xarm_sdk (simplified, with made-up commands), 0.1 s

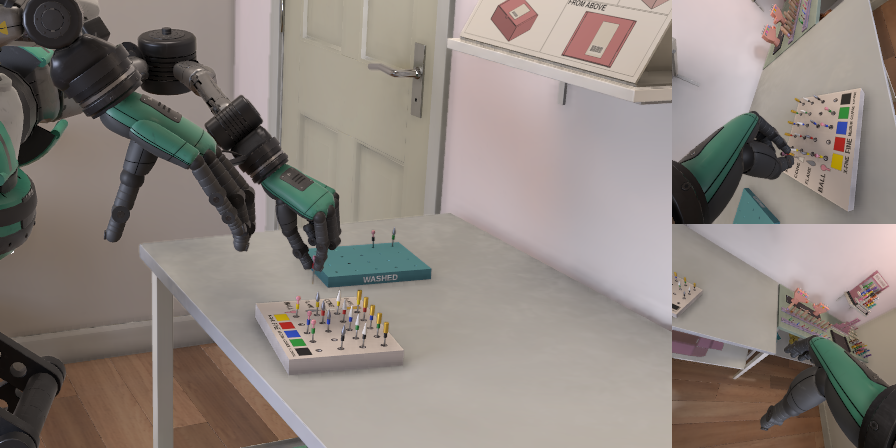R 370 -418 293, 0 0 -100, 100 0 0, 96, tips 15 -12 123, 21 106 124, 4 106 125, -13 107 122, -28 104 102. L 526 60 99, 18 13 -97, -83 55 -8, 0, tips 15 -38 125, 16 -55 125, 6 -43 72, -10 -40 65, -21 -39 58. Camera 438 -1421 614, 8 95 -30, 100 -7 4
right.set_servo_cartesian([369.7, -418.2, 292.9, -179.9, 0.0, 90.0])
right.set_gripper_position(850)
right.move_thumb(14.9, -12.0, 123.1)
right.move_index(21.1, 105.6, 124.2)
right.move_middle(3.9, 106.3, 125.3)
right.move_ring(-12.6, 106.7, 121.6)
right.move_little(-28.2, 104.4, 102.2)
left.set_servo_cartesian([525.9, 59.7, 99.3, -175.2, 12.1, -122.6])
left.set_gripper_position(0)
left.move_thumb(15.0, -38.0, 124.6)
left.move_index(16.2, -55.1, 125.5)
left.move_middle(6.1, -43.3, 72.3)
left.move_ring(-9.8, -39.9, 64.7)
left.move_little(-21.5, -39.4, 58.3)

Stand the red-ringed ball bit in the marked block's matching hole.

right.set_servo_cartesian([370.2, -418.5, 293.5, -180.0, 0.0, 90.0])
left.set_servo_cartesian([515.3, 20.8, 83.3, -175.0, 11.9, -122.0])
left.move_thumb(15.1, -39.4, 124.2)
left.move_index(16.2, -53.7, 125.1)
left.move_middle(6.1, -43.3, 72.2)
left.move_ring(-10.0, -40.2, 65.0)
left.move_little(-21.2, -39.4, 58.2)
